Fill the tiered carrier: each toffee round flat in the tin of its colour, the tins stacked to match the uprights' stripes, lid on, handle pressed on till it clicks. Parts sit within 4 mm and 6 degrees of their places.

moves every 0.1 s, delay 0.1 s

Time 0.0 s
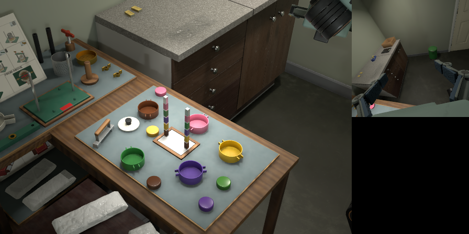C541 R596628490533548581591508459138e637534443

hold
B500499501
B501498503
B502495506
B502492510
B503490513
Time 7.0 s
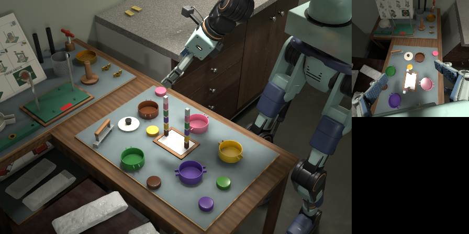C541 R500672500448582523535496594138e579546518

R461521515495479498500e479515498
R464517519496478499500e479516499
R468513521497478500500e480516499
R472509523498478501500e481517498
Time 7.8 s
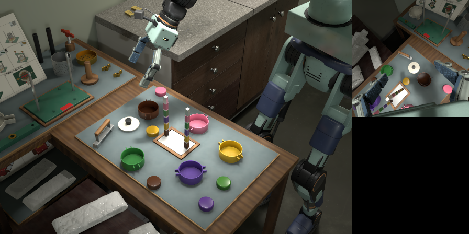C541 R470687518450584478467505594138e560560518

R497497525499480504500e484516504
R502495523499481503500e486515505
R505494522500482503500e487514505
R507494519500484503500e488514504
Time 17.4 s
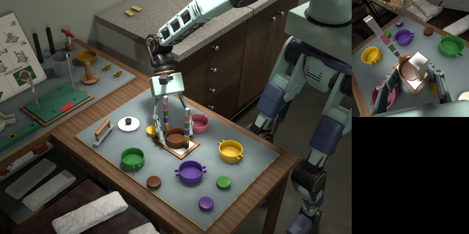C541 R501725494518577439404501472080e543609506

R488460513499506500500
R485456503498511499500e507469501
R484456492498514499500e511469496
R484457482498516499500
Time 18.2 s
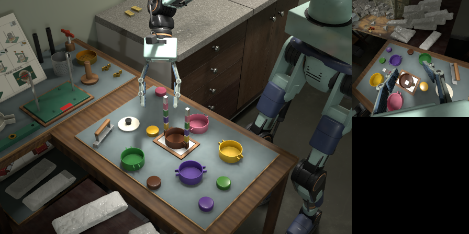C541 R488692489495574433400501508080e552583504

R489478473498518501500
R492484474498518501500
R493490475498517501500
R495496477498517501500e522493484
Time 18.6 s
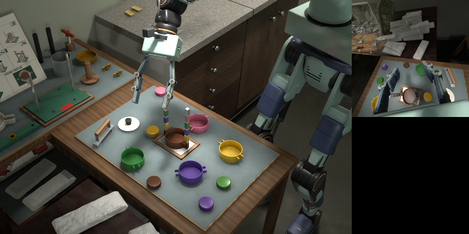C541 R483682478477572435406501534074e562574499

R497502477497518502500
R500508478498518502500
R502514480498518502500
R504520480498517502500
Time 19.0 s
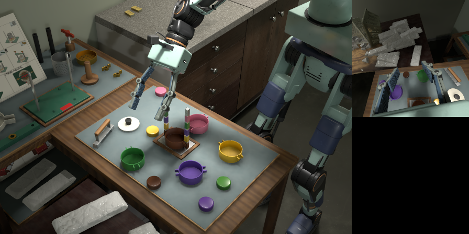C541 R482682468459569441419501558074e572572492

R506526481499517502500
R507530482499518502500
R509535483499518502500
R510539483499518502494
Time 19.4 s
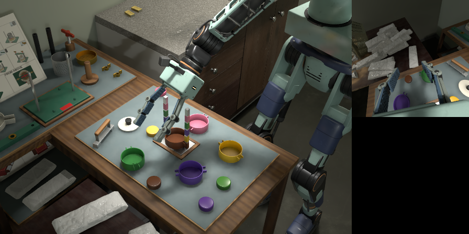C541 R484691461445567451434501575074e581579481

R509542483499517503500
R508543483499516503500
R505537486499513502500
R502529490499509501500
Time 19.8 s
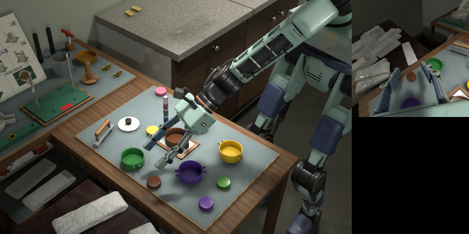C541 R489711453430565469459500591068e594599468

R499518495
R498510498500501501500
R499505499
hold
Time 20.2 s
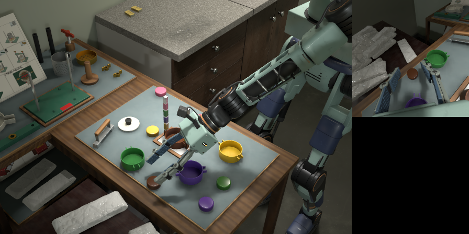C541 R489721450427564474467500594068e599611465

hold
hold
R498507499
R497514498
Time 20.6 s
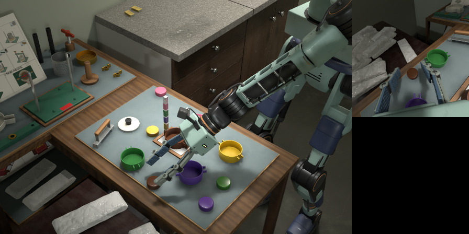C541 R489721450427563474467500594068e599611464

R497515498
R498511498500500500468
R499507500
R499503500
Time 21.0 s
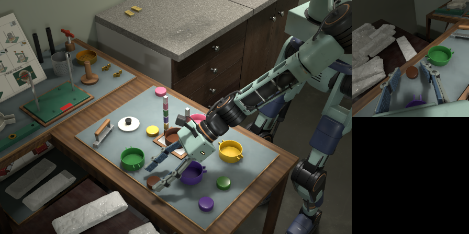C541 R488727449427563474467500594062e598617464

hold
R500501500
hold
hold
R500494500500500500497
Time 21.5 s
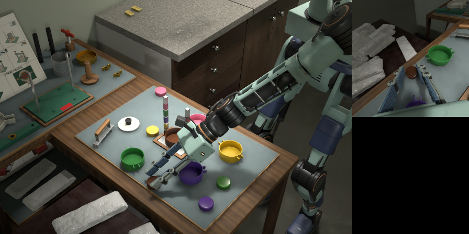C541 R488728449427563474467500594038e598618464

R502486501
R511478505500498500500
R522475510500496500500
R534479515500494500500e516471500
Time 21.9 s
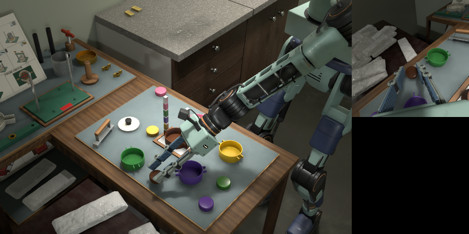C541 R491721451428563473465500594038e600612464

R542485520500492500500e519476500
R546491522500492500500e523486499
R547494524500492500500e525494498
R543495529500490500500e517499498
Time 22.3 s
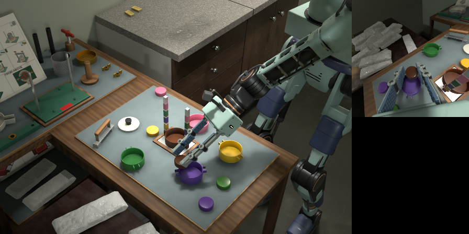C541 R507715459431563466456500590038e609602464

R537496535500489500500e507505498
R527497543500489500500e492513498
R518496548500489500500
R505496552500490500500
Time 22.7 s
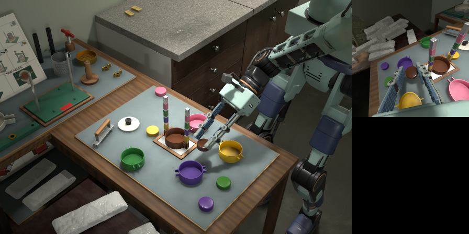C541 R524712476437563454441500581038e612604463

R496496552500490500500
R488497548500491499500
R481499540500492499500
R475502525500493500500
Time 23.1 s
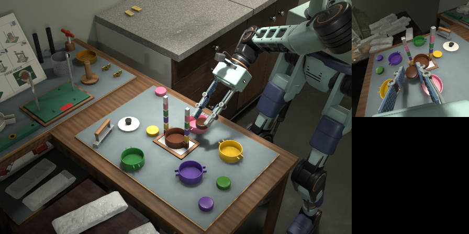C541 R522710497445564446430501572038e594618465

R471505508500495501500
R470506492500497501500
R472507484
R481506485
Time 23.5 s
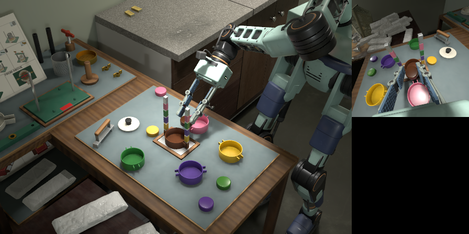C541 R511712500449563442425501567038e581626471

R489503489
R494501494
R497500497500500500500
hold
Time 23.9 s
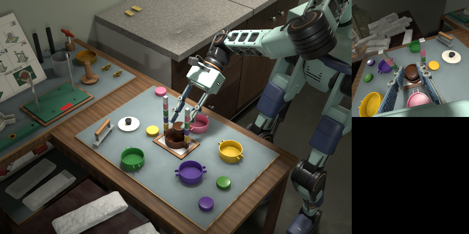C541 R505714495449563442425501567038e581626471

hold
hold
R498506498
R496513496
R496517495
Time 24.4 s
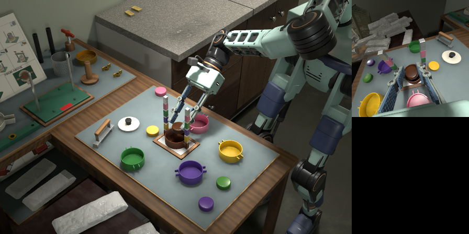C541 R504715494449563442425501567038e581626471

R497518496
R498515497
R499510498
R500505500
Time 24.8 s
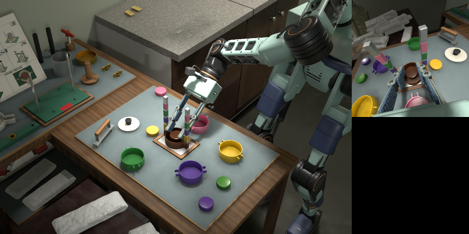C541 R503722493449563442425501567038e580630472

R500502501500500500503
hold
hold
hold
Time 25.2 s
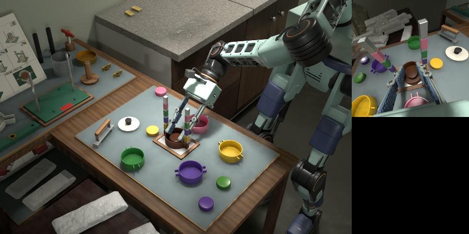C541 R503724493449563442425501567041e580631472

hold
hold
R500500500500500500497
hold
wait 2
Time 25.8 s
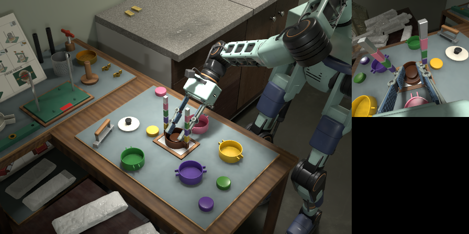C541 R503724493449563442425501567038e580631472

R500496500
R501490500
R504482504
R510475511
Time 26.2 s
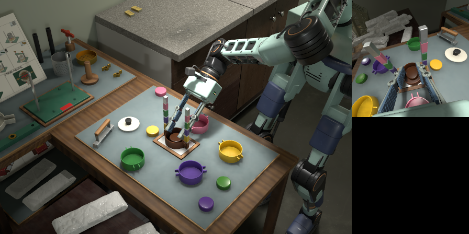C541 R503721493449563442425501567038e580630472

R515475513500498500500
R518483510501496499500
R520491504502492498505
R524497498503487498500
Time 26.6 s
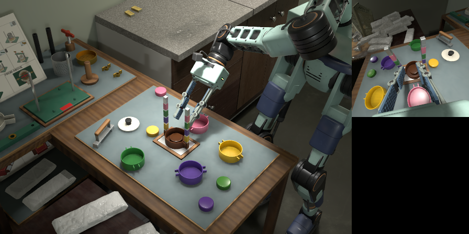C541 R510712498452564441423501564038e582626471

R526501493503484498517
R526504490504483497500
R525505488505482497519
R525506487505482498500e507501497
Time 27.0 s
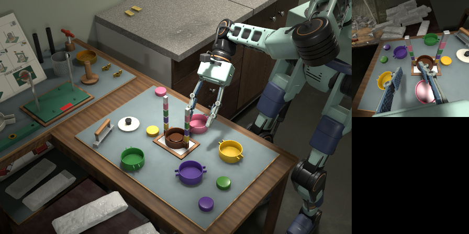C541 R521712494469570435410501543057e584630470

R525507486504483498522e505495497
R524507486504483498500e510501496
R524507486505482499514e513504496
R524507487505482499500e511496495
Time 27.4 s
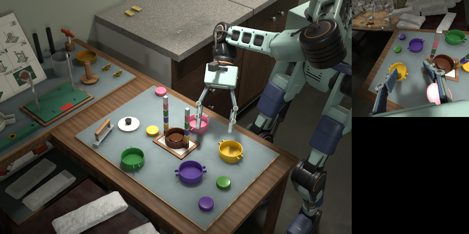C541 R532715488489575435402501518084e588630468

R522506487505484500500e512493495
R518505489504486500500
R514504492503489500500
R509502495502494500500
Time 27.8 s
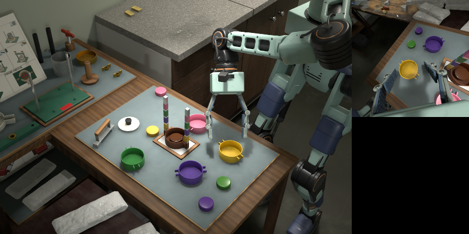C541 R540718483502579438400500497089e594629466

R505501497501497500500
R502501499501498500500
hold
R500500500
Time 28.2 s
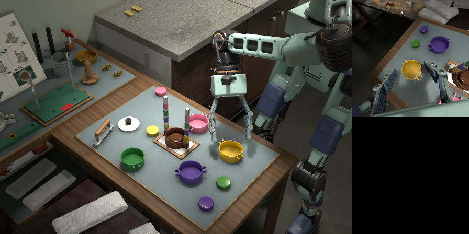C541 R543718482506580441401500490089e597630465

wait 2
R500506498
R501513497
R501520496
R500522496
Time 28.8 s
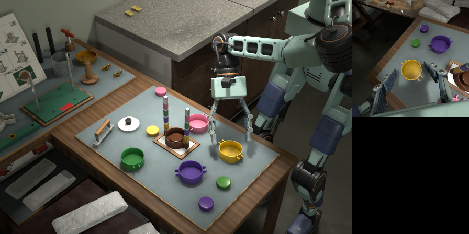C541 R543721481507580441401501490089e597631466

R500518497
R500511498500500500478
R500506498
R500503499
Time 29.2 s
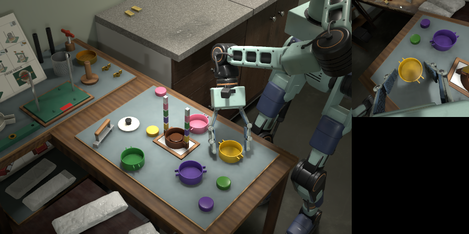C541 R543728480507580441401501490089e596635466

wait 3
R500500500500500500496
hold
hold
R500493500
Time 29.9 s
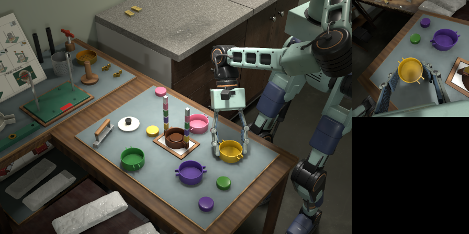C541 R543730480507580441401501490070e596635466

R500485500
R499473500
R498462501e503482497
R495454502e501475497
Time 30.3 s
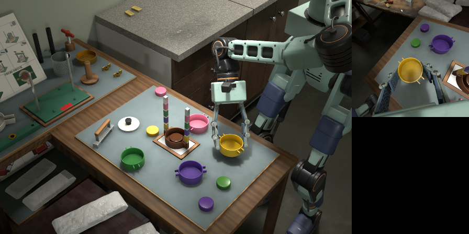C541 R543721480506580441401500490070e597631466

R492451502500499500500e491459500
R487450504500498499500e481443505
R481452506500497499500e474443512
R473457509500496500500e472451516
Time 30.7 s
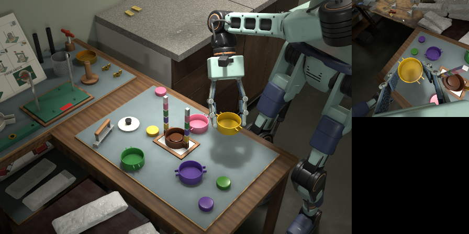C541 R538699481508580441401501488070e594614466

R466464511500496500500e468457521
R459473513500495500500e462472524
R455481514500494500500e458481528
R453488514499494500500e458490529
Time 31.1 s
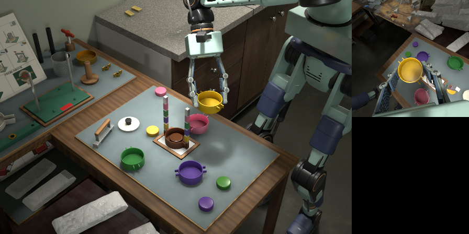C541 R522685486513580442402501480070e580596474

R453491514499495501500e462502526
R462499512500496501500
R472506509500497501500e477505518
R485509504e485499514
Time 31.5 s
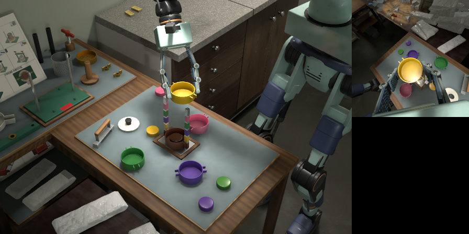C541 R504683491518580443404502472070e563596486

R493507501e493496508
R499504500
R500502500
hold
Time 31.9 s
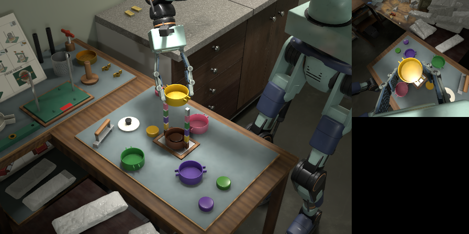C541 R501686492517580442404501472070e559595490

R500501500
hold
hold
R500505499500499500500
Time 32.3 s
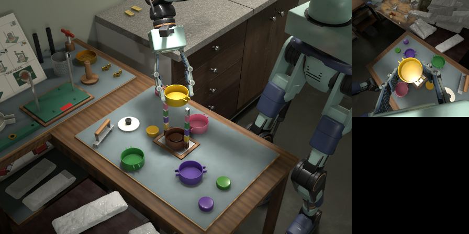C541 R501686492517580442404501472070e559595490

R500511499
R500516499
R500518500
R500520500
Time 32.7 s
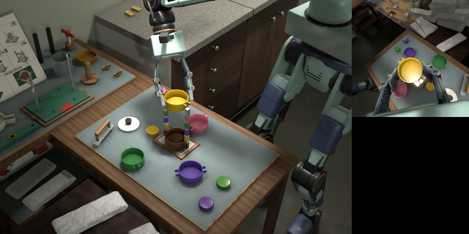C541 R501691492518580443404501471070e558598490

R500523500
R500529500e495520500
R500536500
R500539500
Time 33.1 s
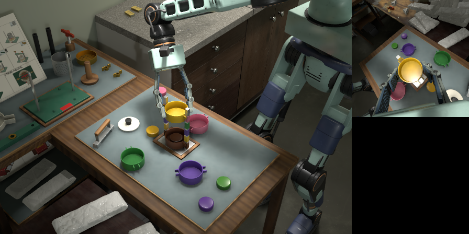C541 R502703492518580443404501471070e555604491

R500537500
R500530501
R500520500
R500514500
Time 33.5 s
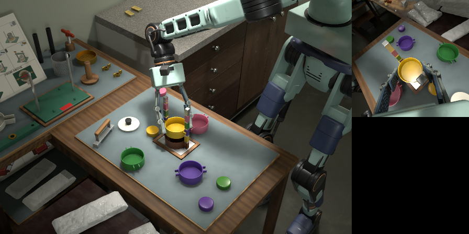C541 R502718492518580442404501471070e552614492

R500510500500500500510
hold
hold
R500500500
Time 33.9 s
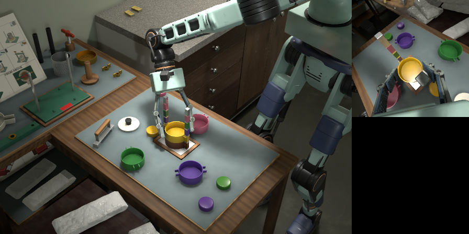C541 R502721492518580442404501471080e552617493

hold
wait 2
R498496505
R496492511e496500502
R494487520
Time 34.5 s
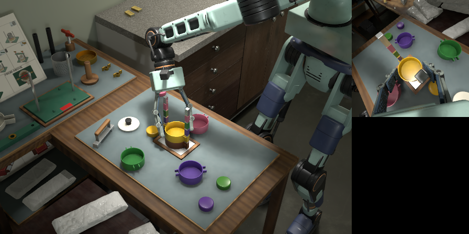C541 R501720493518580442404501471080e552617493

R492483526
R487481531499501500500
R485483531497502499495
R483490525495503498500
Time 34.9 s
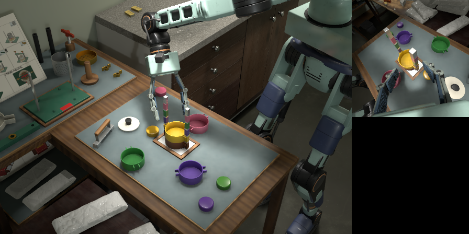C541 R497713505517579441404500472080e547615499

R482499514494504498486
R481510502492505498500
R480517492490507498482
R482519489490507499500
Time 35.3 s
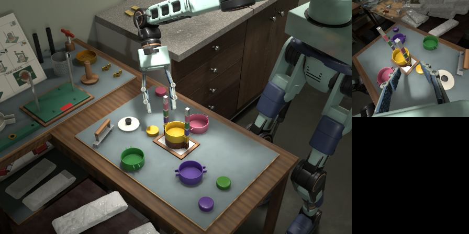C541 R489714510516572432402501478064e540617511

R485517490492506500500
R490512493494504500500
R494507495
R497503497499502500500
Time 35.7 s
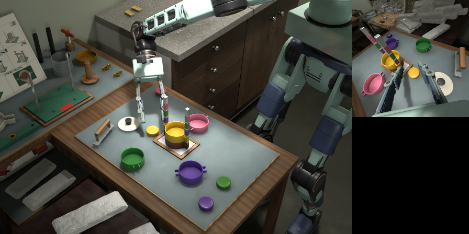C541 R483720506512563423401501485051e536625520

R499502498499501500500
hold
hold
hold
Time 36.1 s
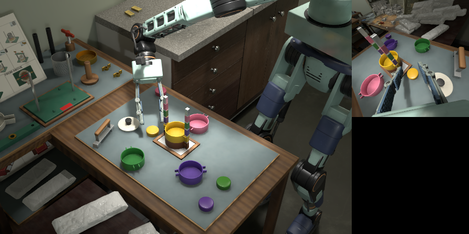C541 R482721505511562423401501486051e536626521

R500507499
R500514498
R500514498
R500511498
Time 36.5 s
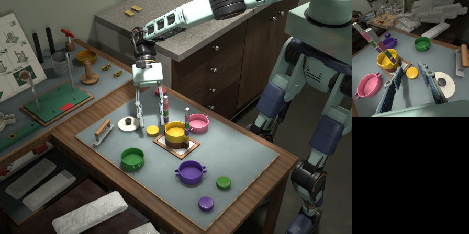C541 R482725504511562423401501486051e536628522

R501508499
hold
R500501500
R500500500500500500484
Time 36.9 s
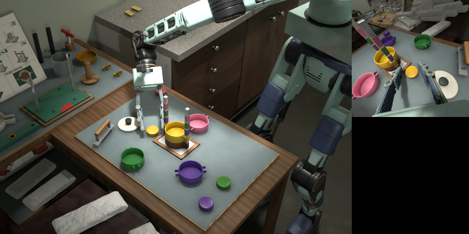C541 R483727504511562423401500486051e536630522

hold
hold
hold
hold
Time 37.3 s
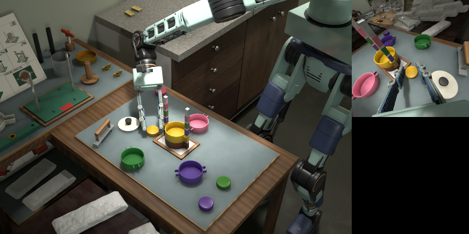C541 R483727504511562423401501486039e536630522

hold
R500494500
R501486501
R505479507500503500500e503483489
R511475514500507500500
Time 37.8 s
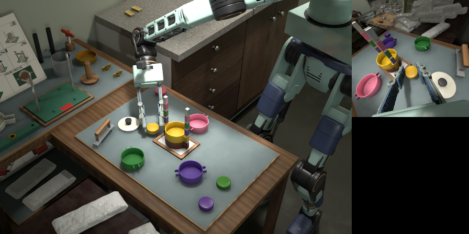C541 R483723505510562423401500487038e536628521

R518477524500511500500
R524483531500514499500
R527489532499516499500
R527493529499517499500
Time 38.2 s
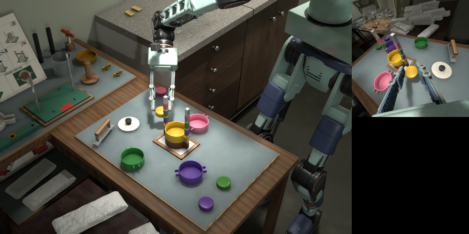C541 R491714516495563422400500507038e538617516

R524494519500516499500e504488493
R522493509500516499500
R520491497500517500500
R519490487500517500500
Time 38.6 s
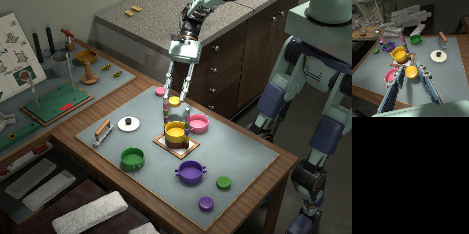C541 R502711523475563426405500533038e539610513

R517490476500517499500
R514490468500516499500
R509491460500515499500
R503494456500514500500
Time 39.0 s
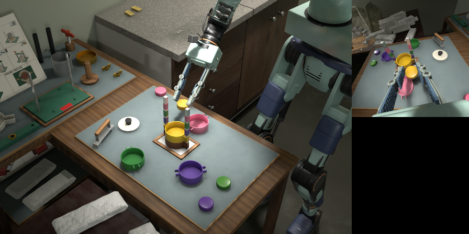C541 R509707512457563435417500556038e548598501

R495499462500509500500
R490503471500505500500
R490504482
R494503490500501500500
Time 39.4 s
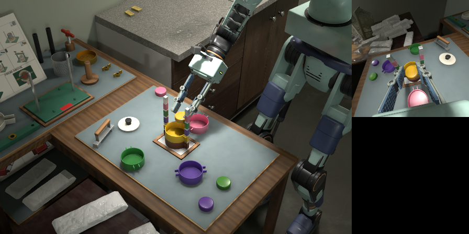C541 R506707496450563441424501566038e560590491

R496502496
hold
hold
R500500500
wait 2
R498506498
